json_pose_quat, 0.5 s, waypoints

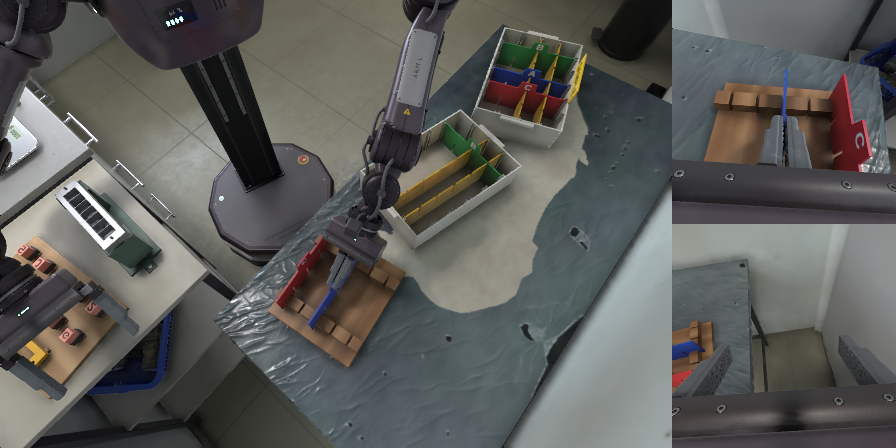R 600 -358 289, 75 23 -63, 28 -96 -1, 110. L 616 6 102, 37 -69 -62, -88 -47 0, 2. Base. Camera 816 -54 825, -39 15 -91, 47 88 -5
{"right": {"position": [0.600, -0.358, 0.289], "rotation": [0.067, -0.893, -0.124, -0.427], "gripper": 0.110}, "left": {"position": [0.616, 0.006, 0.102], "rotation": [0.223, 0.772, -0.465, 0.372], "gripper": 0.002}, "base": [0.000, 0.000, 0.000]}

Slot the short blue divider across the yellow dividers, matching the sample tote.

{"right": {"rotation": [0.067, -0.893, -0.125, -0.427]}, "left": {"position": [0.613, 0.013, 0.193], "rotation": [0.218, 0.778, -0.456, 0.374], "gripper": 0.000}}
